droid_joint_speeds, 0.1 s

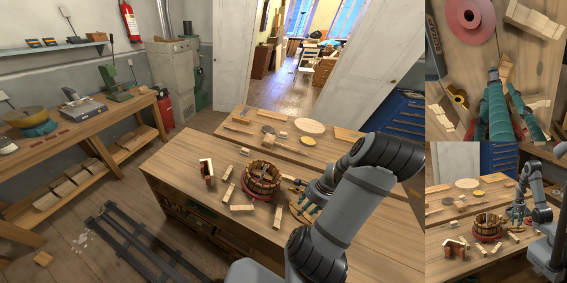R joints -7 18 28 128 -7 28 39, 506 -39 39, 0 0 -100, -84 -54 0, 56. Torso joints 769. Base. Camera 14 210 761, 66 36 -66, 48 -88 0

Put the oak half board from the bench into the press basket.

[-0.01, 0.01, 0.02, 0.03, 0.01, -0.05, 0.01, 0.56, 0.000, 0.000, 0.000, 0.00]
